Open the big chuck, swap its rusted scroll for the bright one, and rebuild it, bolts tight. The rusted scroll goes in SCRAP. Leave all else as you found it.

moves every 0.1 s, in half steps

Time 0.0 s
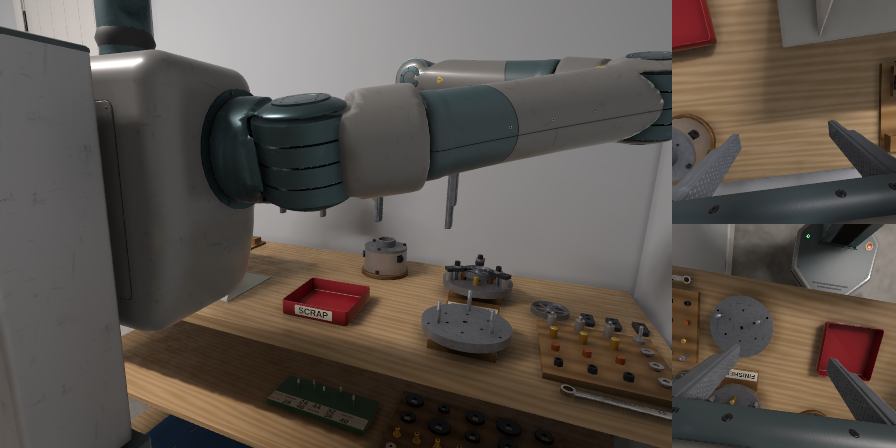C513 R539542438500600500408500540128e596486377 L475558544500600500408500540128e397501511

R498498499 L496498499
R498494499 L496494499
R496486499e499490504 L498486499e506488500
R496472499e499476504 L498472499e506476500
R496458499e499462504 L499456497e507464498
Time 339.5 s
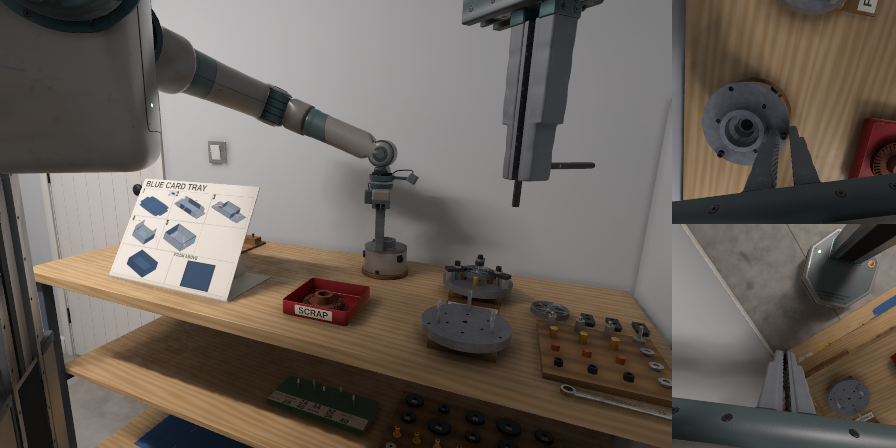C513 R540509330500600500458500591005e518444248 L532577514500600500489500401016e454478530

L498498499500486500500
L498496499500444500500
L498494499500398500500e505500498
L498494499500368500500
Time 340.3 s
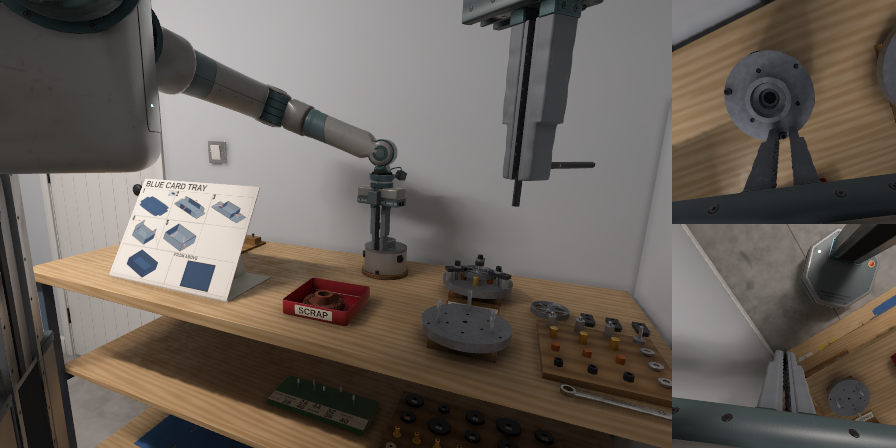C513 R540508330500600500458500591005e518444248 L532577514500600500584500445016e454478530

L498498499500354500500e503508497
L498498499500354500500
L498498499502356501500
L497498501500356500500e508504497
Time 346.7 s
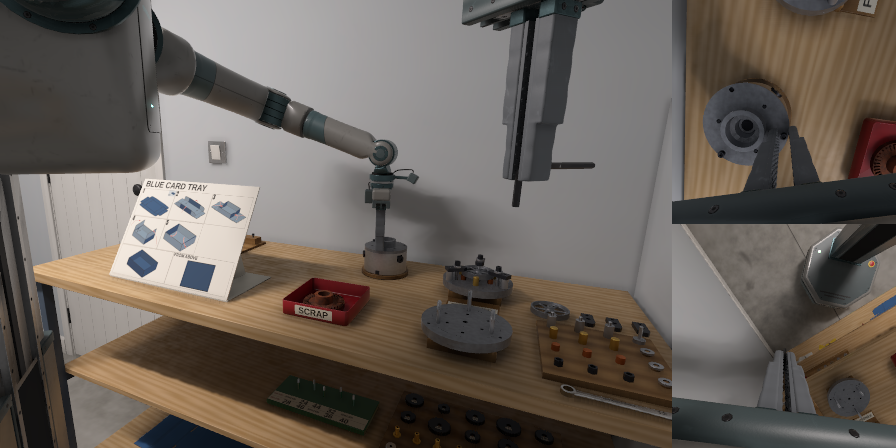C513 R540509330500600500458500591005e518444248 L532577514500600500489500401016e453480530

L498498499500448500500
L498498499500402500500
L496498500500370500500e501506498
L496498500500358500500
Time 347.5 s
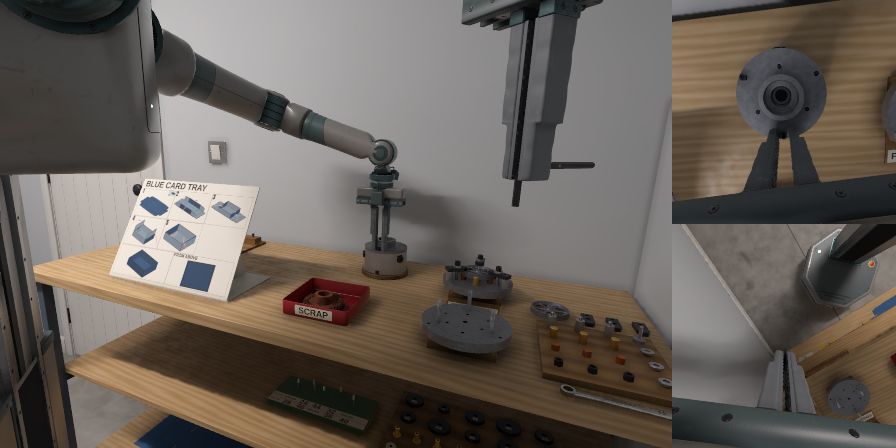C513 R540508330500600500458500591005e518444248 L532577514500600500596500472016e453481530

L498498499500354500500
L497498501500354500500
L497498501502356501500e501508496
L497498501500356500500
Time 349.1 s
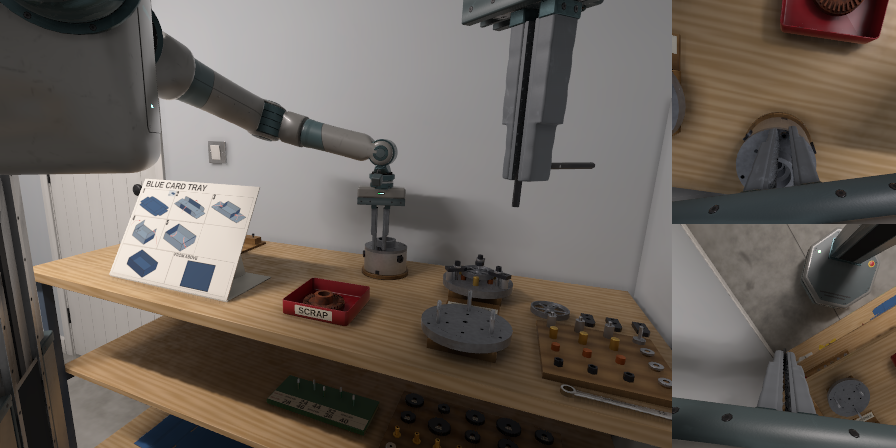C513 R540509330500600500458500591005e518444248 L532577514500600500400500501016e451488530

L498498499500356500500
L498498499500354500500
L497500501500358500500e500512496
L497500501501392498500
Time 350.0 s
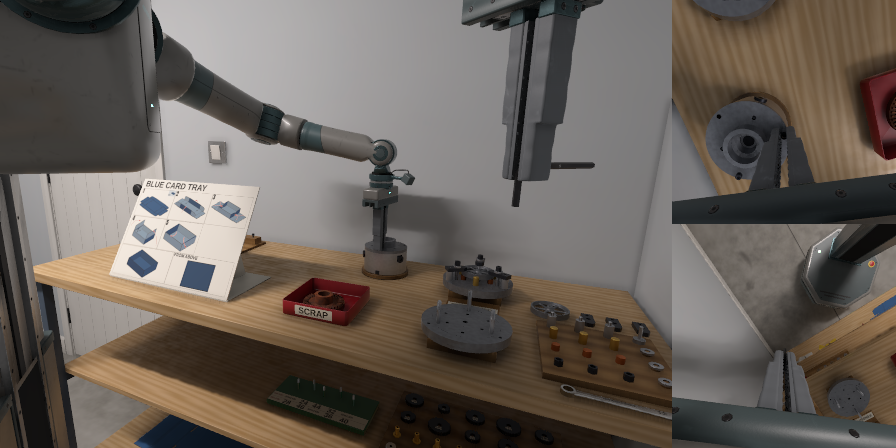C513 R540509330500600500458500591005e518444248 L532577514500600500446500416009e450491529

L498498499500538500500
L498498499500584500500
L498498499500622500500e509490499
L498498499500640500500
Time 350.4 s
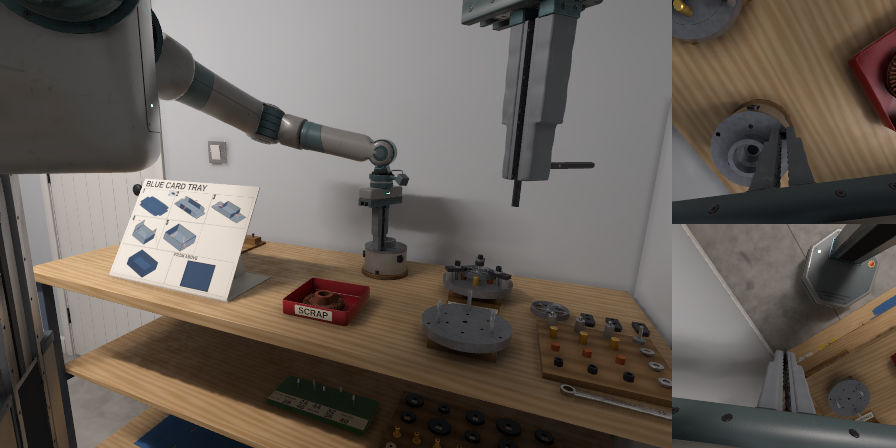C513 R540509330500600500458500591005e518444248 L532577514500600500418500442009e450490529

L498498499500644500500
L498498499500644500500e509488499
L498498499500644500500
L498498499500646500500
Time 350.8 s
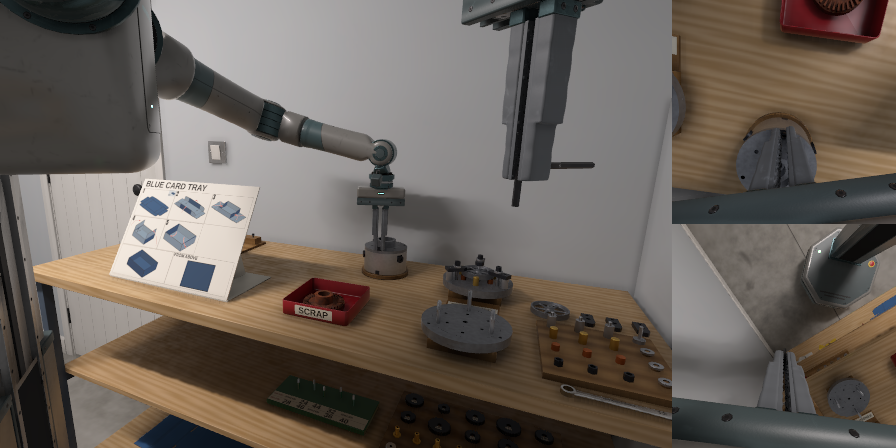C513 R540508330500600500458500591005e518444248 L532577514500600500403500523009e451488530

L498498499500646500500e507490498
L498498499500646500500
L498498499500644500500
L498498499500644500500e511488498
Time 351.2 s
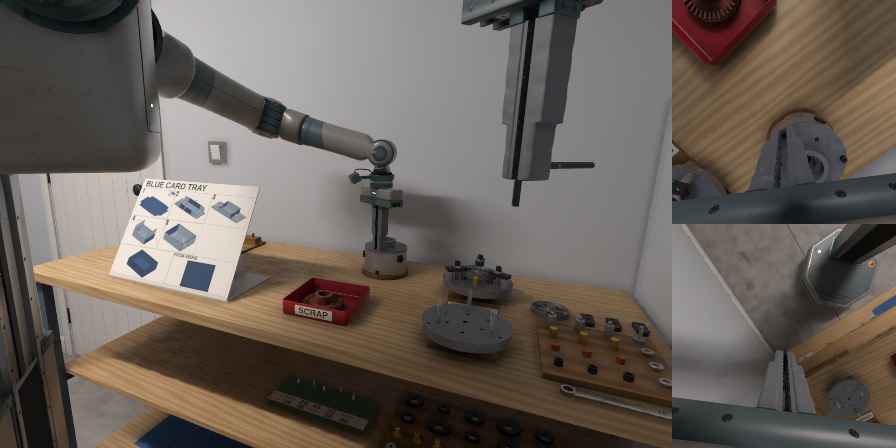C513 R540508330500600500458500591005e518444248 L532577514500600500453500588009e451486530

L498498499500644500500
L498498499500646500500
L498498499500646500500
L498498499500646500500e510490497
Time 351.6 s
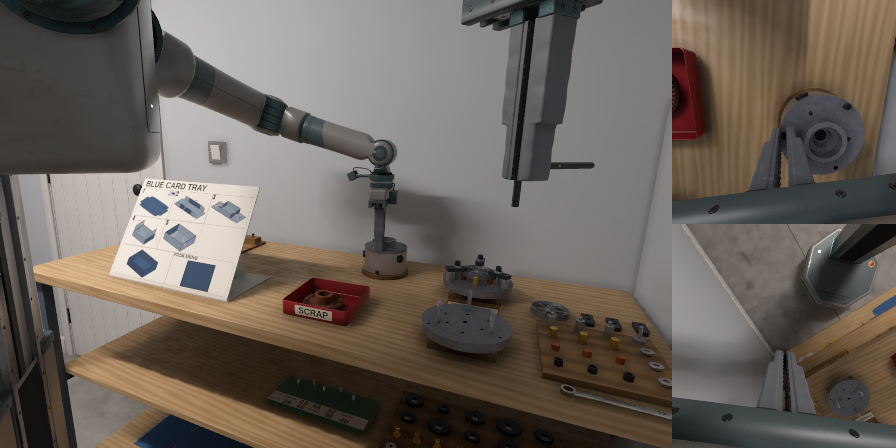C513 R540509330500600500458500591005e518444248 L532577515500600500536500593009e451484530

L498498499500644500500
L498498499500644500500
L498498499500644500500
L498498499498646499500e507492498
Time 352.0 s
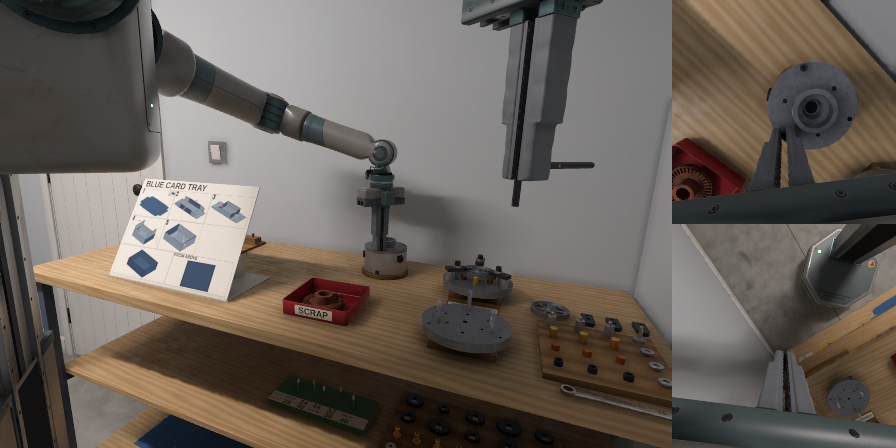C513 R540509330500600500458500591005e518444248 L532577515500600500594500535009e452483530

L499498497498646499500
L499498497498646499500
L498498499501644498500
L498498499501644498500e510492497
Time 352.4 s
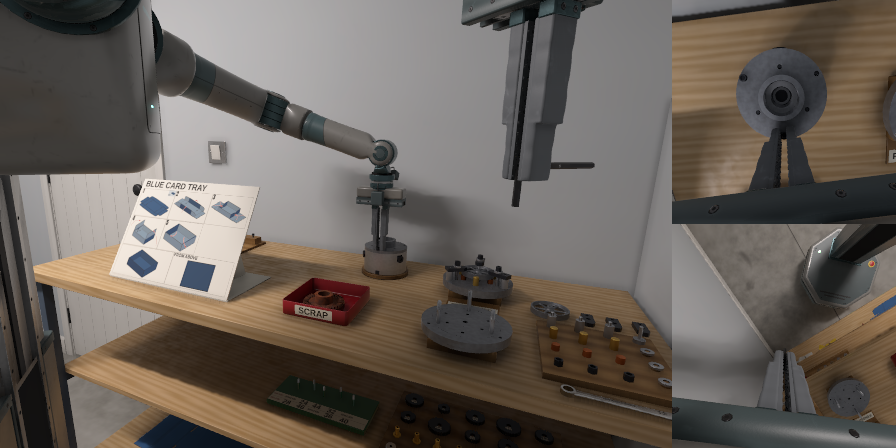C513 R540509330500600499458500591005e518444248 L532577515500600500588500452009e453482530

L498498499500644500500
L498498499500646500500
L498498499500646500500
L498498499498620499500
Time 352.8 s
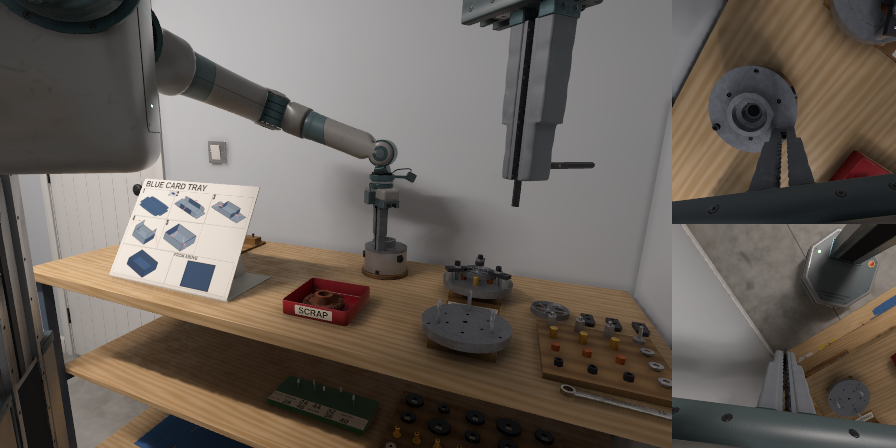C513 R540509330500600500458500591005e518444248 L532577515500600500521500402009e453481530

L498498499498574499500e508496497
hold
hold
L498498499500502500500
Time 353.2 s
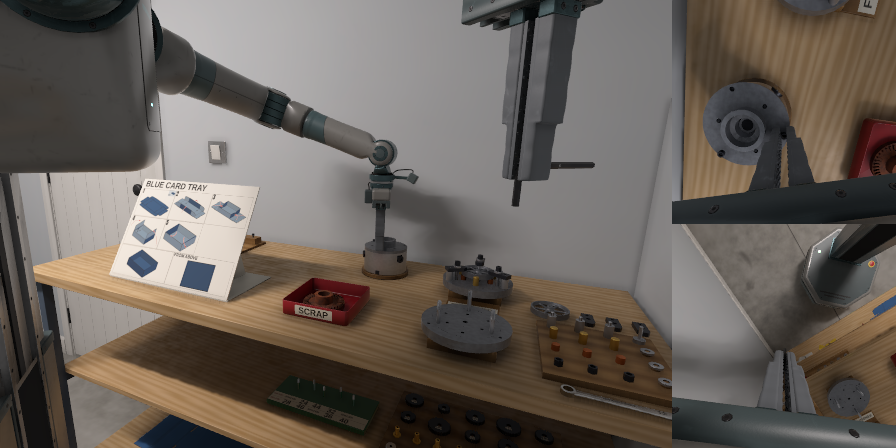C513 R540508330500600500458500591005e518444248 L532577515500600500489500401009e453480530

hold
L498498499500500500510
L498498499500500500507
hold
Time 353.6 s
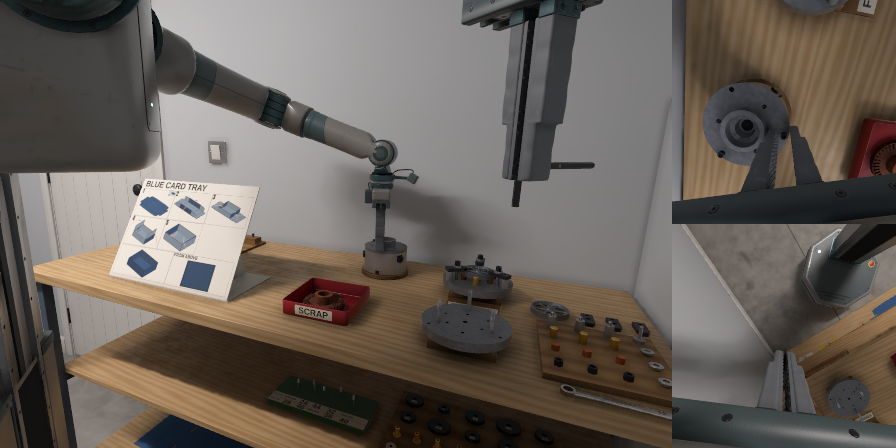C513 R540509330500600500458500591005e518444248 L532577514500600500489500401018e454480530

hold
L498498499500492500500
L498498499500452500500
L496496499500406500500
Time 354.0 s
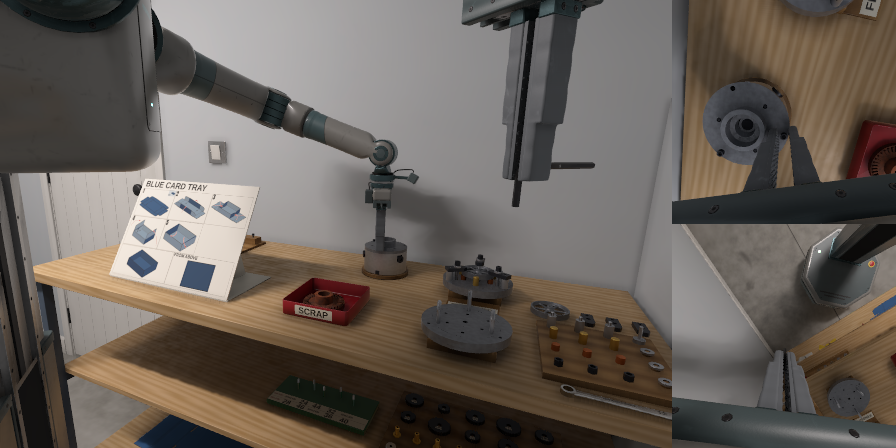C513 R540509330500600500458500591005e518444248 L532577514500600500496500400016e454480530

L496496500500372500500
L496498500500360500500e498506499
L497498501500356500500
L498498499502356501500
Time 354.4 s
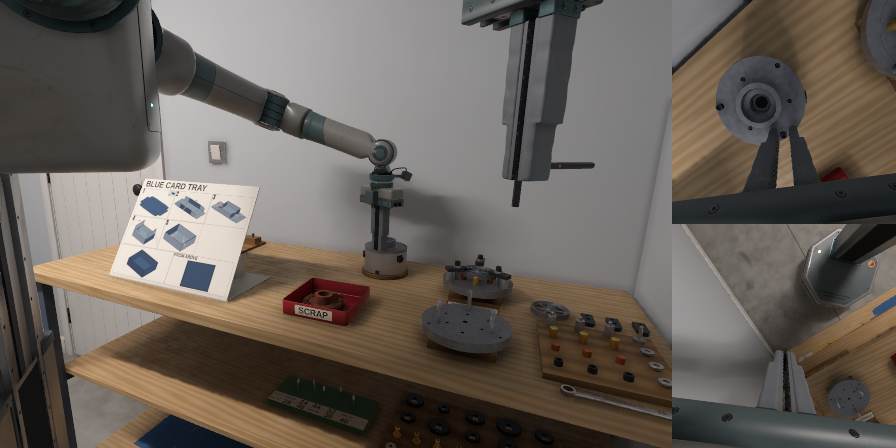C513 R540509330500600500458500591005e518444248 L532577514500600499559500419016e453481530

L498498499502356501500e506506496
L498498499500356500500
L498498499500354500500
L497498501500354500500e503506497
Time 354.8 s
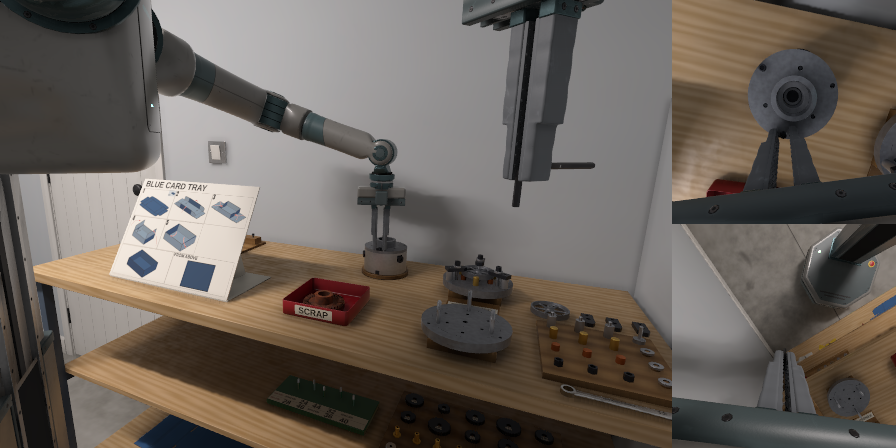C513 R540509330500600500458500591005e518444248 L532577514500600500600500501016e452482530

L497498501500354500500
L497498501500356500500
L498498499500356500500
L496500499500354500500e504512495
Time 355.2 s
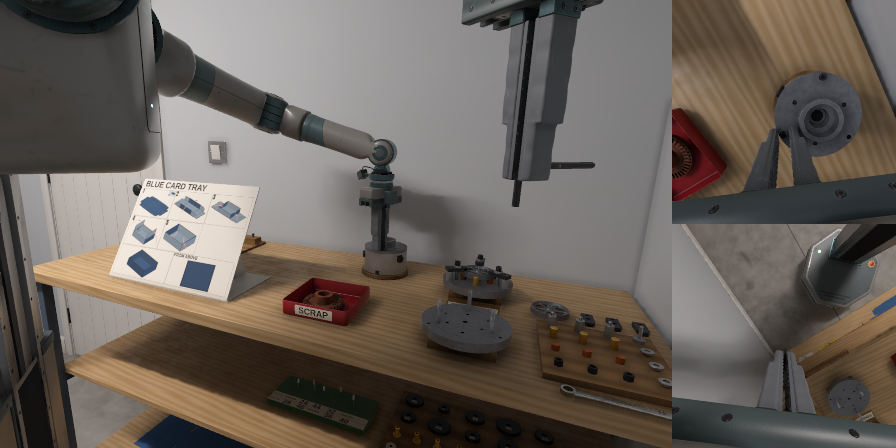C513 R540509330500600500458500591005e518444248 L532577514500600500565500576016e452484530

L496500499500354500500
L498498499500354500500
L498498499500356500500e504510495
L497498501500356500500
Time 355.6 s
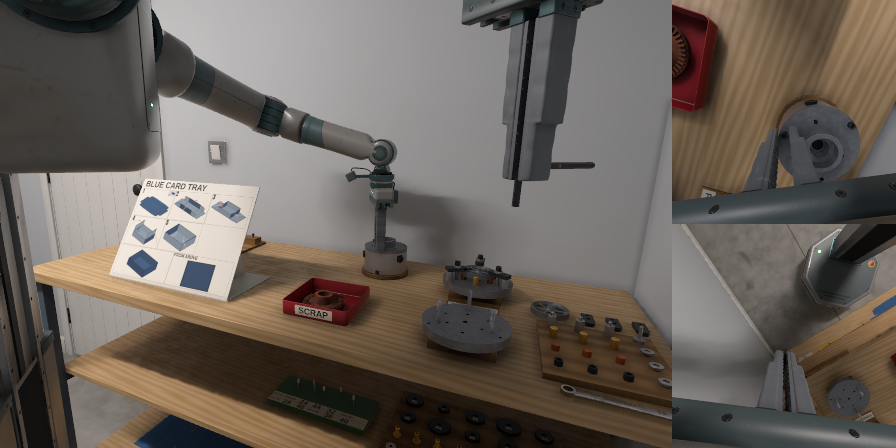C513 R540509330500600500458500591005e518444248 L532577514500600500485500599016e451485530

L498498499500356500500
L498498499500354500500e504512495
L498498499500354500500
L497498501500354500500
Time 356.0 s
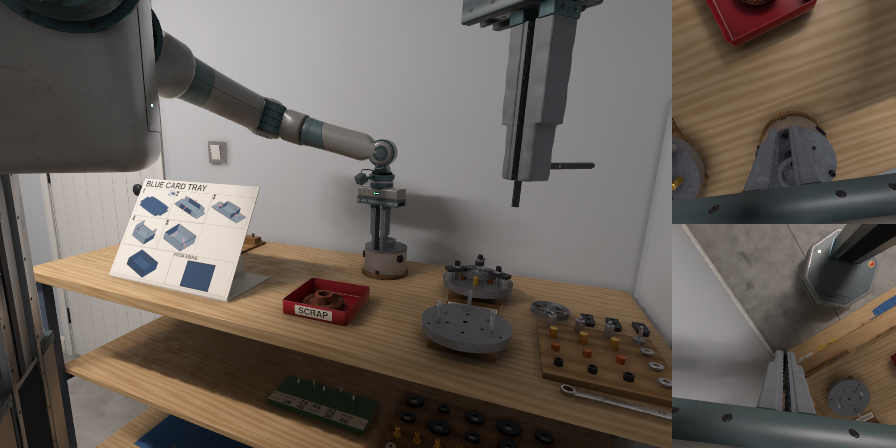C513 R540509330500600500458500591005e518444248 L532577514500600500416500554016e451487530

L496498500500356500500e501512496
L496498500500356500500
L498498499500356500500
L498498499500354500500e502512494
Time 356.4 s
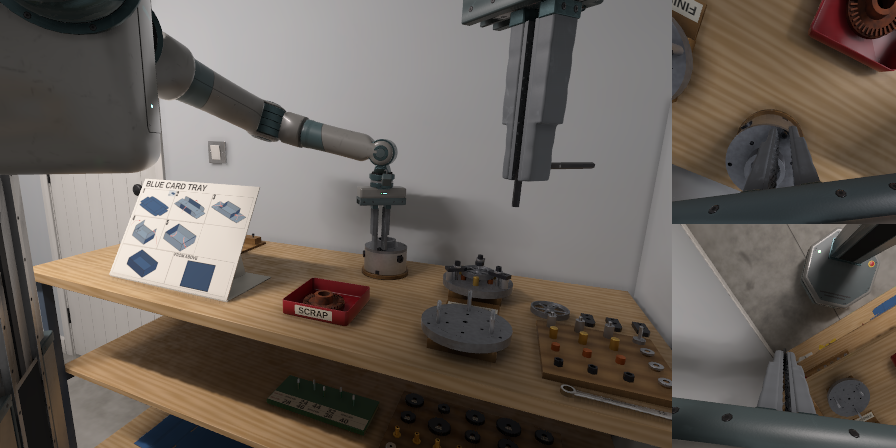C513 R540509330500600500458500591005e518444248 L532577514499600500404500472016e450489530

L498498499500356500500
L497498501500388500500
L498498499501434498484
hold
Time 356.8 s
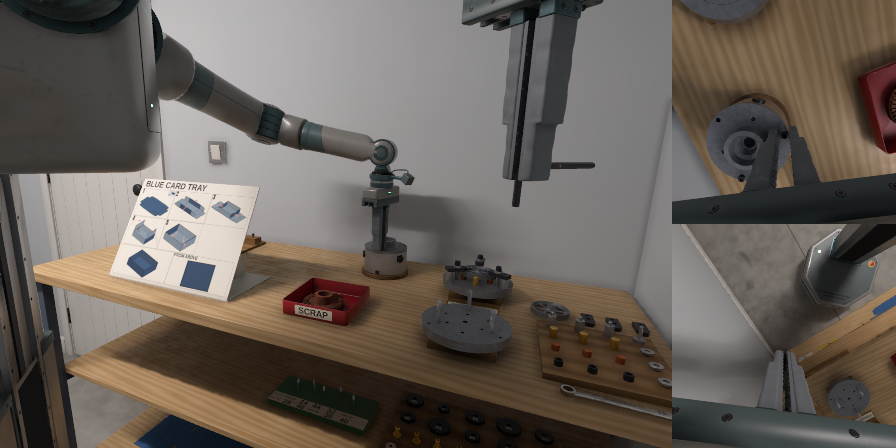C513 R540509330500600500458500591005e518444248 L532577514499600500444499417009e450491529

hold
L498498499500500500500
L498498499500502500500
L498498499500534500500
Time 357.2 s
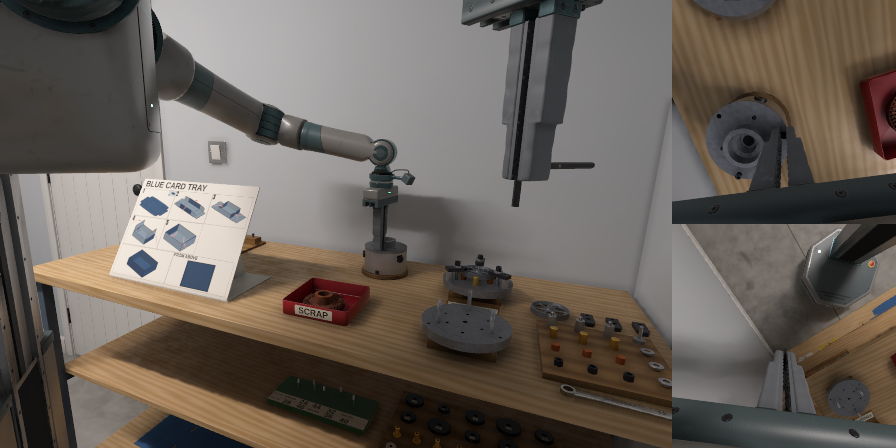C513 R540509330500600500458500591005e518444248 L532577514500600500446500416008e450491529

L498498499500580500500e509490499
L498498499500620500500
L498498499500638500500
L498498499500644500500e509488499
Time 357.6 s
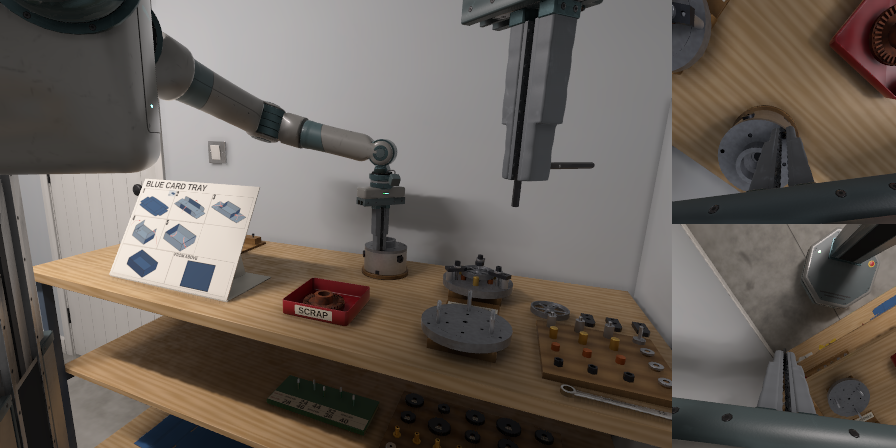C513 R540509330500600500458500591005e518444248 L532577514500600500405500468008e450489530

L498498499500646500500
L498498499500646500500
L498500499500644500500e511488498
L498500499500644500500
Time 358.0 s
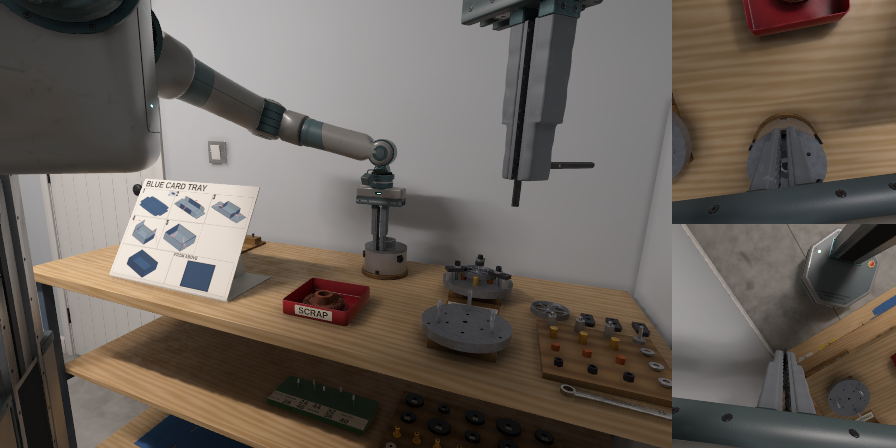C513 R540508330500600500458500591005e518444248 L532577514500600500414500550008e451487530

L498498499500644500500
L498498499500646500500
L498498499500646500500e507492498
L498498499500646500500
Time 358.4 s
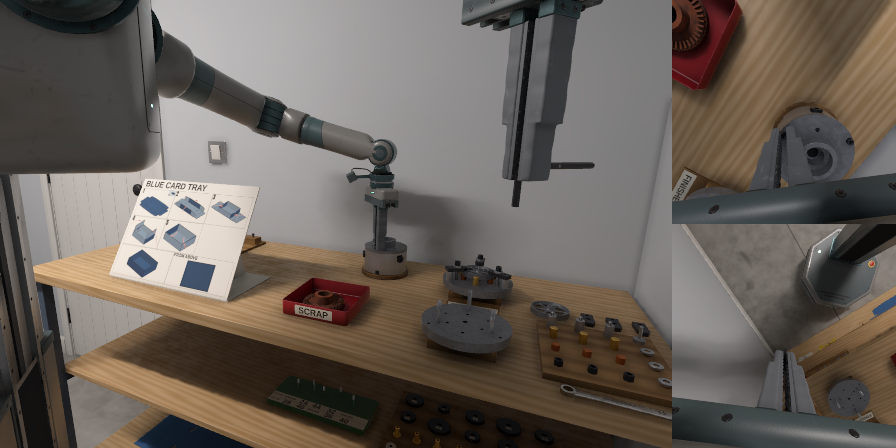C513 R540509330500600499458500591005e518444248 L532577514500600500481500598008e451486530

L498500499500644500500
L498500499500644500500e510490497
L498500499500644500500
L498500499500646500500
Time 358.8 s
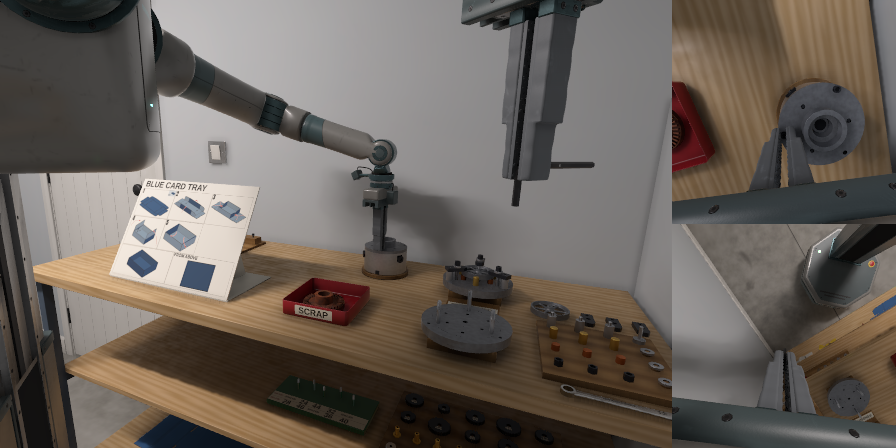C513 R540508330500600500458500591005e518444248 L532577515500600500561500579008e452484530

L498500499500646500500
L498498499500646500500e510492497
L498498499500644500500
L498498499500644500500
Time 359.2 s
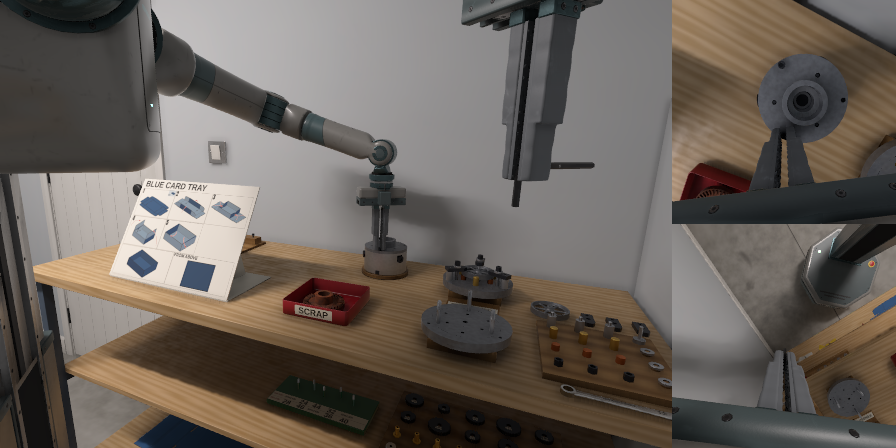C513 R540509330500600500458500591005e518444248 L532577515500600500600500505008e452482530

L498500499500644500500
L498500499500646500500e510492497
L498500499498646499500
L498498499498646499500
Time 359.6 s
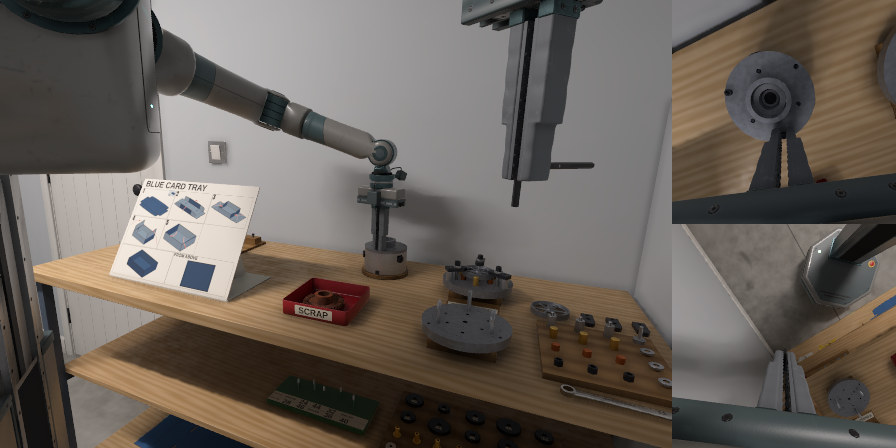C513 R540509330500600500458500591005e518444248 L532577515500600500570500428008e453481530

L498498499500644500500
L498498499500644500500e508494497
L498498499500624500500
L498498499500580500500
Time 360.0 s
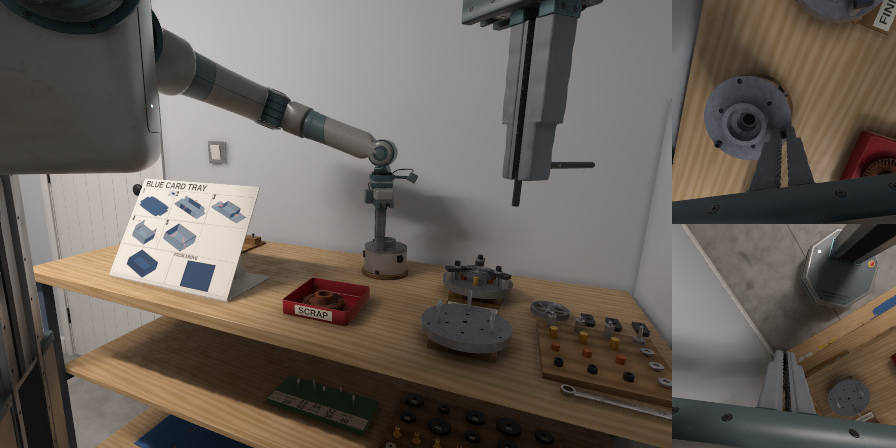C513 R540508330500600500458500591005e518444248 L532577514500600500498500400008e453480530

hold
hold
hold
hold
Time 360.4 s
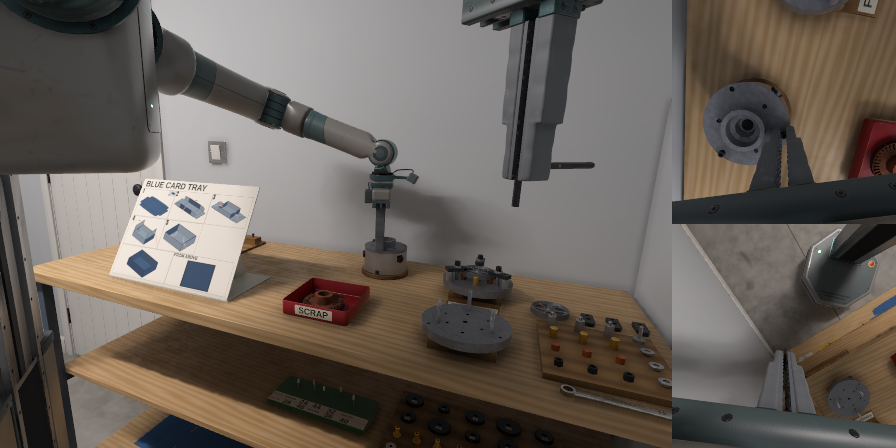C513 R540509330500600500458500591005e518444248 L532577514500600500489500401008e453480530

L498498499500500500510
hold
hold
hold
L498492499
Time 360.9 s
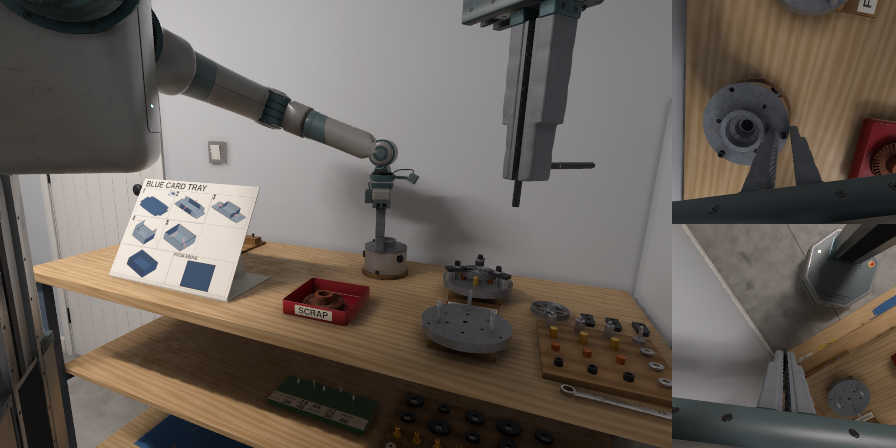C513 R540509330500600500458500591005e518444248 L532577514499600500489500401018e453480530

L498474499
L490458503500490500500
L475446510500468500500
L446446522500438500500
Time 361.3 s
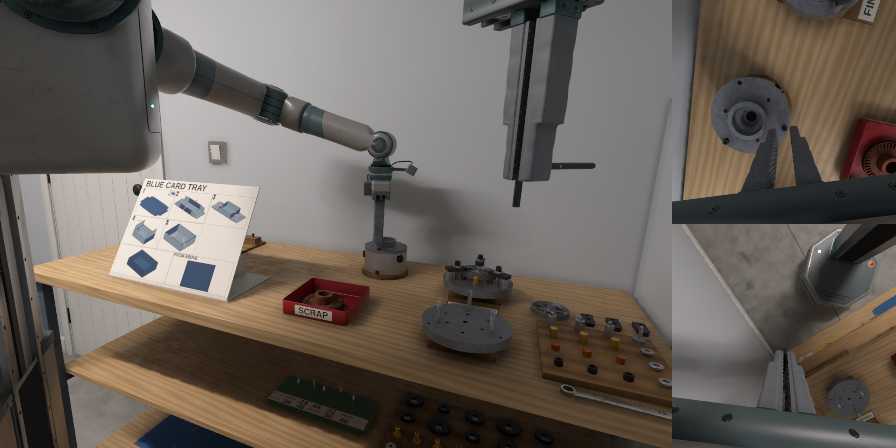C513 R540509330500600500458500591005e518444248 L530570515500600500499500400018e452477532

L416450541500406500500e418466541
L389458556500384500504
L372468567500372500500
L365478573500366500500
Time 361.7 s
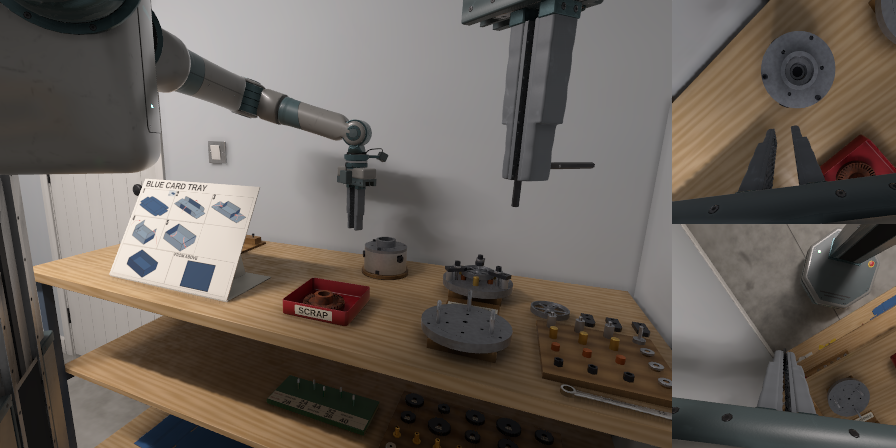C513 R540508330500600500458500591005e518444248 L512564525500600500561500421022e434472540

L363484578500364500500
L364490581498364499500
L367494584499364502500e370484515
L368496587499362502500e379480507
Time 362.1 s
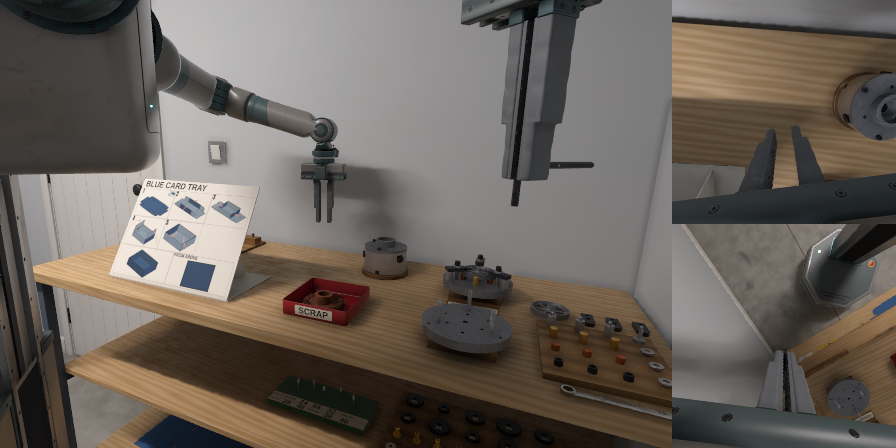C513 R540508330500600500458500591005e518444248 L492562537501600500598499479022e410470544

L372498588499362502500
L373500591500362500500
L374504593500364500500
L377506597500364500500
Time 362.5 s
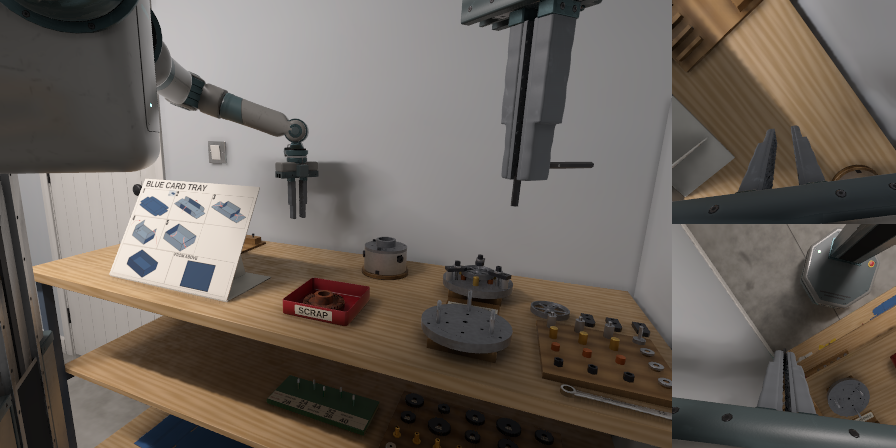C513 R540508330500600500458500591005e518444248 L468563555501600500576500565022e390467544

L379508597499364502500
L382512601499364502500
L384516601501364503500
L387520605502364501500
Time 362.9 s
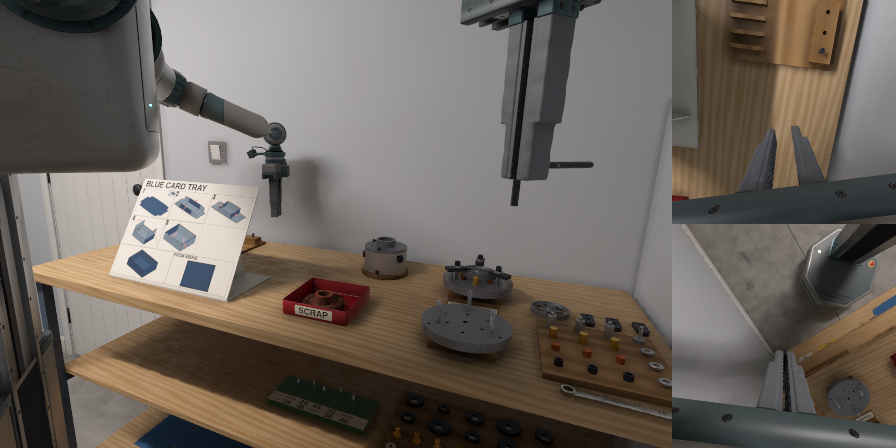C513 R540508330500600499458500591005e519444248 L448565572500600499506501600022e377465542

L389526605502364501500
L395532606502366501500
L405542598500372500500
L420550585502384501500
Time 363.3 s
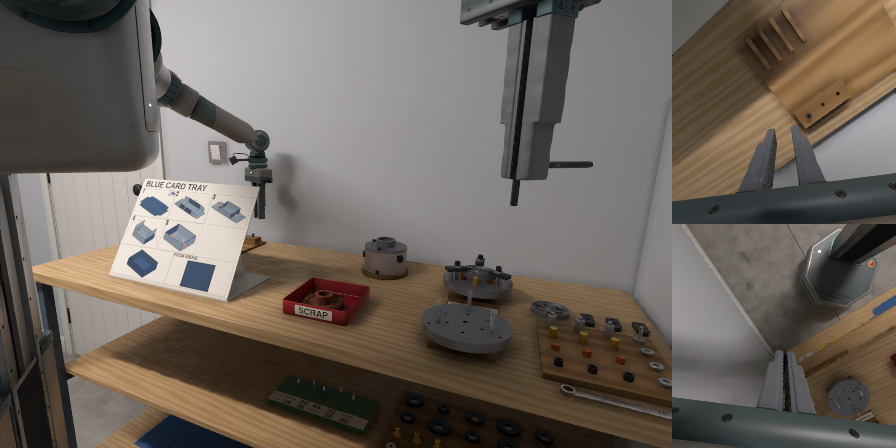C513 R540508330500600500458500591005e519444248 L431572590500600499434501575022e373465541

L443556564502404501500
L465556540502428501500
L481550521502458501500
L491538507502480501500
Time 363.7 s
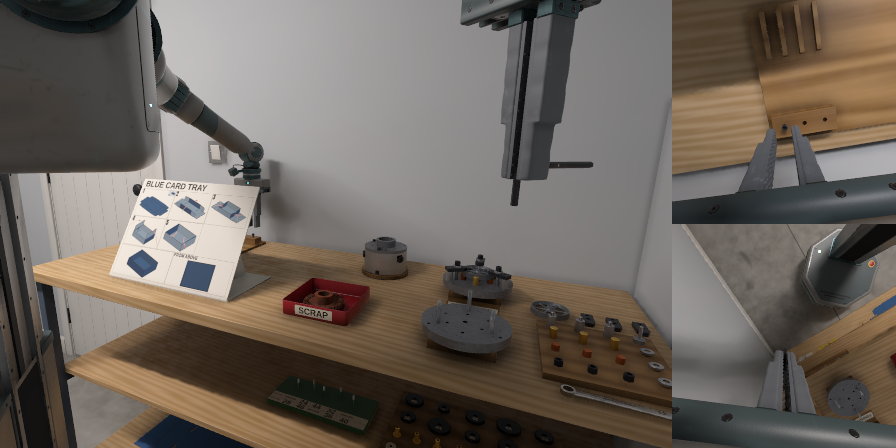C513 R540508330500600499458500591005e519444248 L425581597500600499410500543022e378469542

L496520500
hold
hold
hold
hold
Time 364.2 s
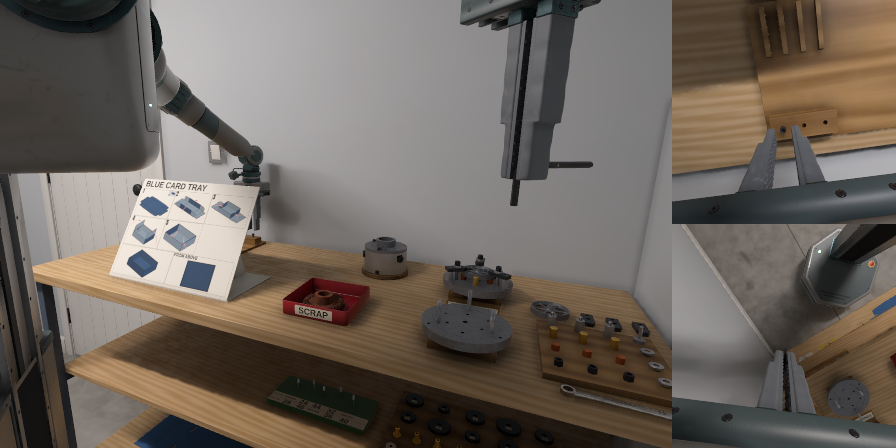C513 R540508330500600499458500591005e519444248 L425583597500600500409500542022e379470542

L501498498
L501498496
hold
L500496496
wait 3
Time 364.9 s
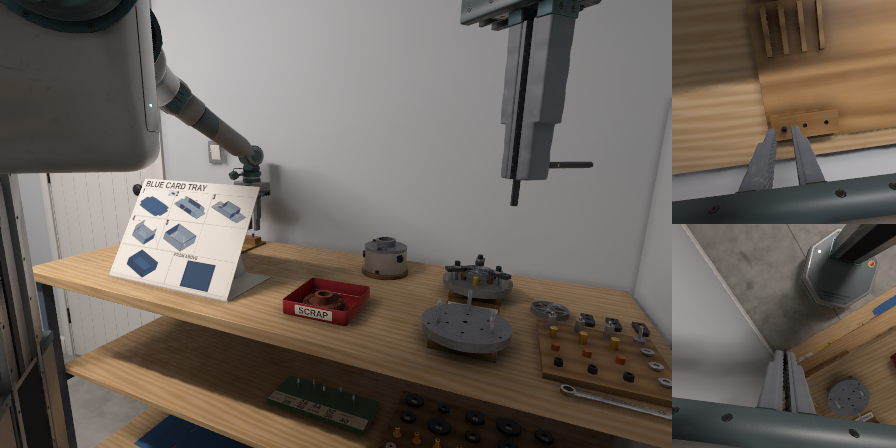C513 R540508330500600499458500591005e519444248 L425583597500600500409500542022e379470542

L499514497
L499528497500498500500
L499532497
L499522497
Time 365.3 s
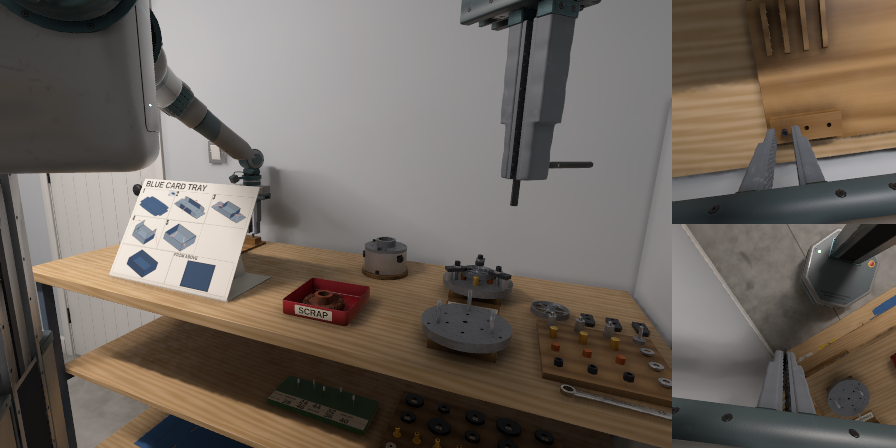C513 R540508330500600499458500591005e519444248 L425586597500600500409500541022e381472542

L498510499
hold
hold
hold
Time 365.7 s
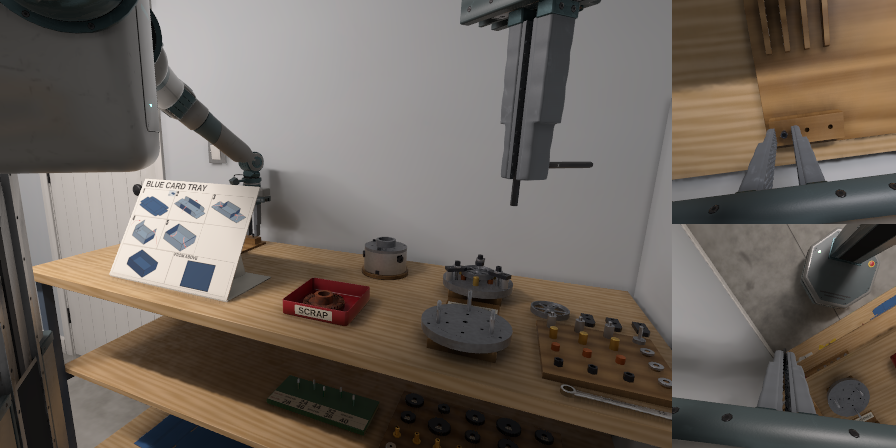C513 R540508330500600499458500591005e519444248 L425589597500600500409500541022e382472542

L499498497500500500478
hold
hold
hold
L499492497
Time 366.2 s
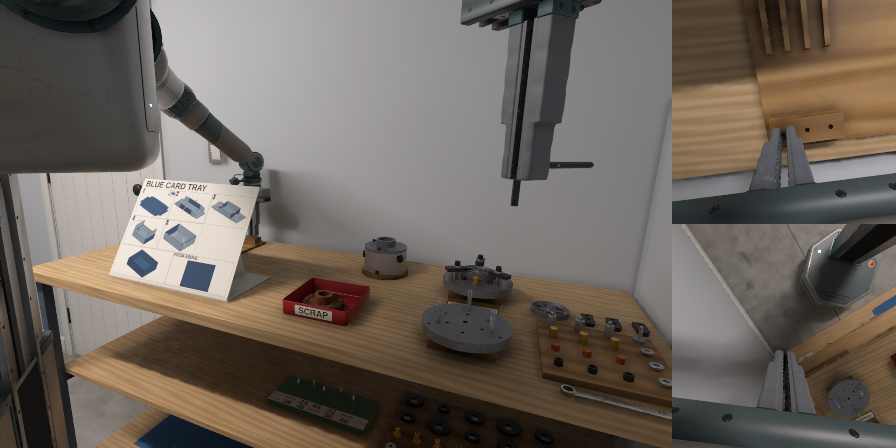C513 R540508330500600499458500591005e519444248 L425589597500600500409500541009e382472542

L499482497
L499470497
L499460497
L499454497
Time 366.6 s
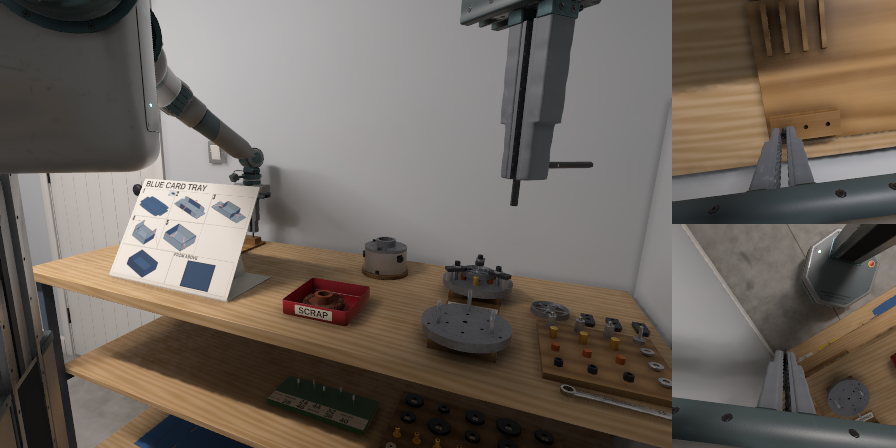C513 R540508330500600499458500591005e519444248 L425584597500600500409500541009e380471542

L499450497
L499452497
L499458497
L499470497
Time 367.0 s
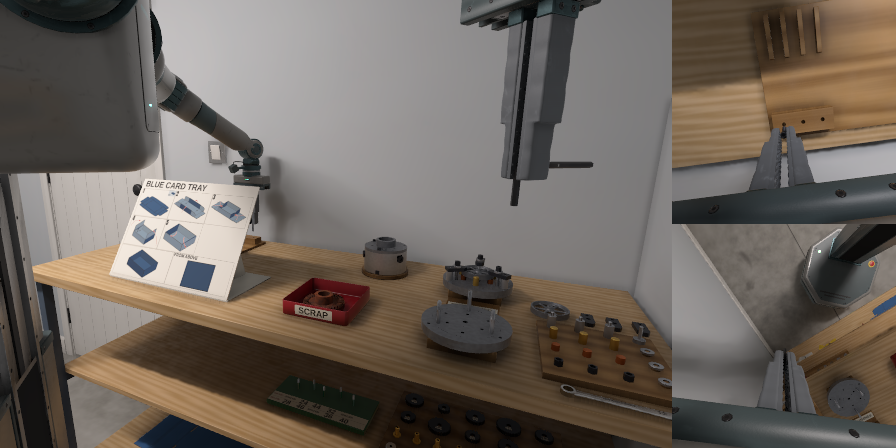C513 R540508330500600499458500591005e519444248 L425577597500600500409500541009e376467541

L499482497
hold
hold
hold
L520484488501492498500
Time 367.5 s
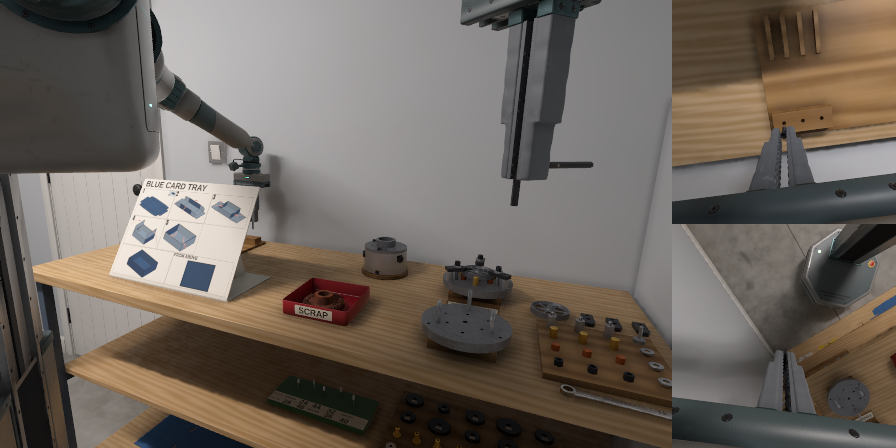C513 R540508330500600499458500591005e519444248 L425576597500600500409500541009e376467541

L542470473501482498500
L577458455500470500500
L604456441500460500500
L625460430500452500500
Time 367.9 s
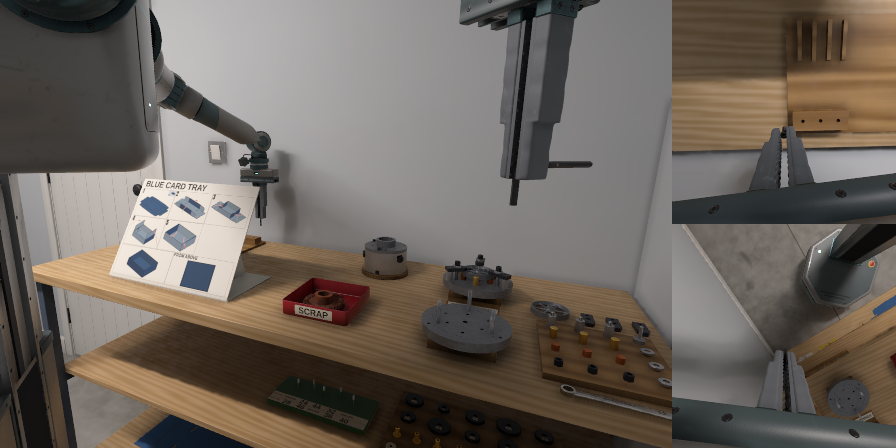C513 R539508330500600499458501591005e519444248 L433571592500600500405500530009e377466541

L636464424500450500500
L640468421500448500500
L642470419500448500500e585516513
L640472421500446500500e590512511
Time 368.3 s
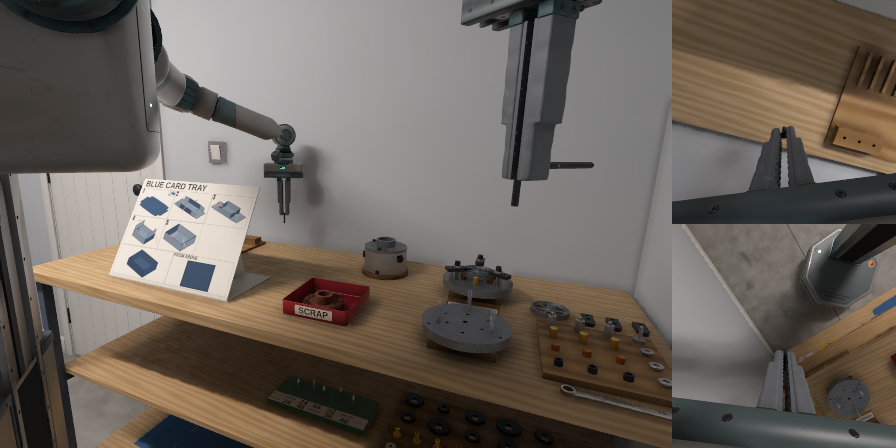C513 R540508330500600499458500591005e519444248 L459565578500600500400500497009e387469543

L641474421500446500500
L642476419498446499500
L642478419498448499500
L642480419501448498500
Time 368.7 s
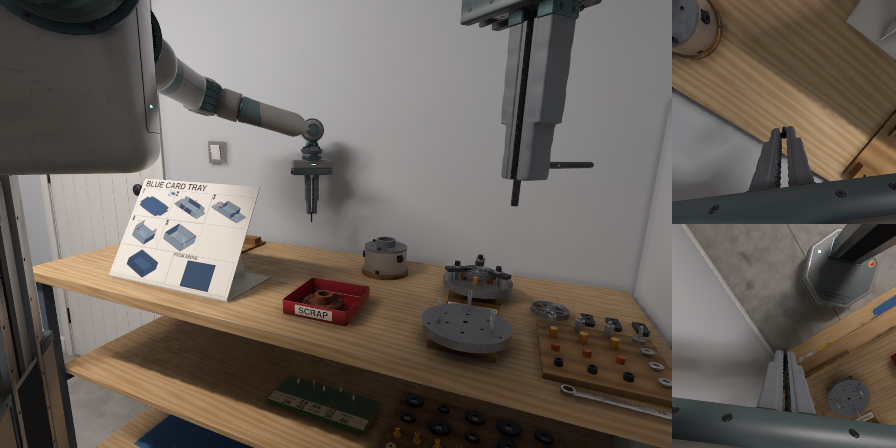C513 R540508330500600499458500591005e519444248 L484561565499600500406499466009e404471544

L642482419501448498500
L642484419501446498500
L642486419501446498500e639510474
L642490419500446500500
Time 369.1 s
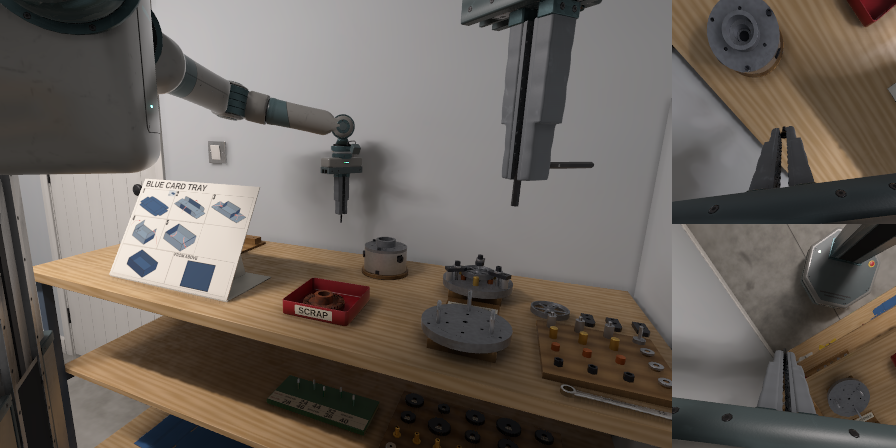C513 R540508330500600499458500591005e518444248 L508559552500600500421500439009e425474542

L642492419500448500500
L642498419501448498500
L640502421501448498500
L628510427501452498500
